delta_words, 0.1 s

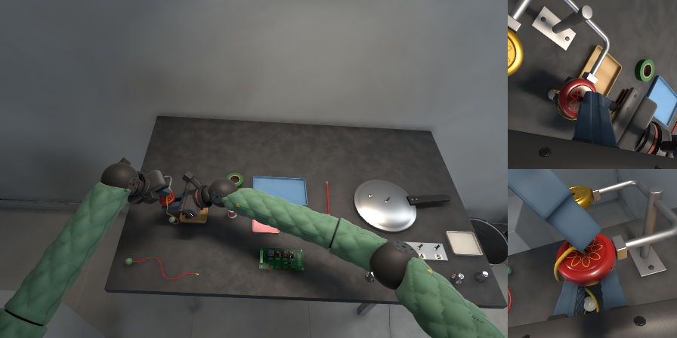R -229 920 589, -87 49 9, 10 0 99, 18. L -228 854 591, 33 84 43, 84 -47 28, 0. Camera 995, 4 78 63, 100 -5 0

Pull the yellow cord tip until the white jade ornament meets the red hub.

R left 2 tipaway 0 L right 0 open 1
